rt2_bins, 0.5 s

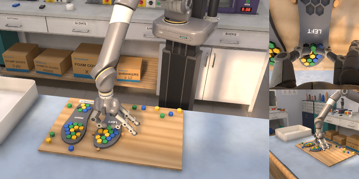R 664 -20 46, -2 4 -100, -38 93 4, 12, tips 0 -21 158, 30 120 161, 0 14 160, -30 116 163. Base. Camera 1385 535 862, -71 -42 -56, -52 86 1

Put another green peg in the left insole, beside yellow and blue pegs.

0 128 128 129 129 129 128 224 128 123 129 128 128 128 128 133 129 128 128 128 128 128 128
